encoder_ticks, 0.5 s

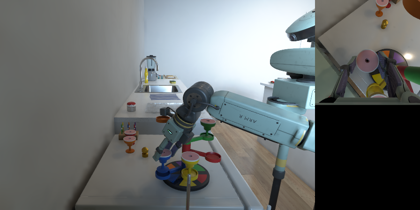R joints -84 99 72 109 66 75 17, 703 131 973, 35 -35 -87, -71 -71 0, 55. Torso joints 604. Base. Camera 732 730 1292, -1 -97 -25, -100 1 0
1087,3173,2862,3286,2803,2907,2245,55,604,0,0,2048

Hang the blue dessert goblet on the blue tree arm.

1086,3170,2867,3290,2808,2905,2246,50,604,0,0,2048
